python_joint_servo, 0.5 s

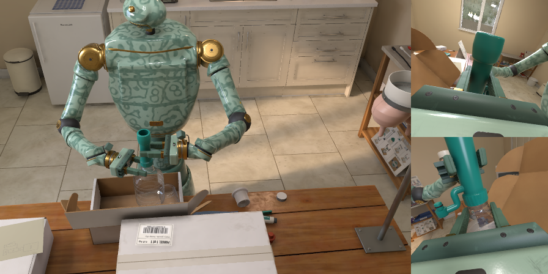R joints 23 27 -32 102 116 -40 -58, 486 -27 281, 38 92 0, 92 -38 0, 47. L joints 49 23 -44 88 142 -64 -53, 485 -30 369, -7 -100 0, -100 7 0, 35. Torso joints 388. Base. Camera 1565 87 1285, -78 7 -63, 8 100 1
right.servo_j([0.401, 0.478, -0.566, 1.784, 2.017, -0.695, -1.018])
right.gripper.move(0.047)
left.servo_j([0.849, 0.401, -0.768, 1.528, 2.472, -1.125, -0.932])
left.gripper.move(0.035)
torso.move(0.388)
base.move(0.000, 0.000, 0.000)

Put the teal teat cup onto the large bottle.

right.servo_j([0.399, 0.478, -0.564, 1.786, 2.014, -0.691, -1.020])
right.gripper.move(0.030)
left.servo_j([0.847, 0.401, -0.767, 1.525, 2.473, -1.127, -0.934])
left.gripper.move(0.054)
